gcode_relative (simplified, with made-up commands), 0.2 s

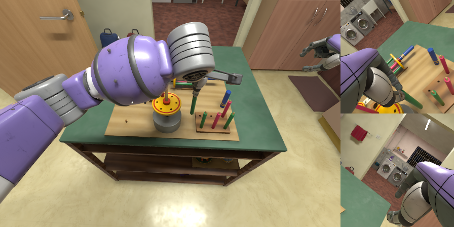R 597 -411 274, 55 15 -82, 79 21 57, 17, tips 15 24 124, 15 69 125, 6 44 74, -10 40 66. L 487 -61 228, 6 -1 -100, -97 24 -6, 0, tips 15 -37 124, 16 -54 125, 7 -44 65, -10 -42 58. Base. Head 3 53. Camera 159 4 548, 60 3 -80, 5 -100 0

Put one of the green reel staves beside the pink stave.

T1 G91 G1 X0.0 Y0.0 Z0.0 A0.0 B0.0 C0.0 S17.8
T2 G91 G1 X-17.9 Y35.6 Z27.2 A0.1 B0.1 C5.9 S0.0
T2 M100 (thumb) 0.0 -3.2 -1.0
T2 M100 (index) 0.1 2.4 -0.2
T2 M100 (middle) 0.0 -1.0 -0.8
T2 M100 (ring) 0.0 -0.8 -1.6
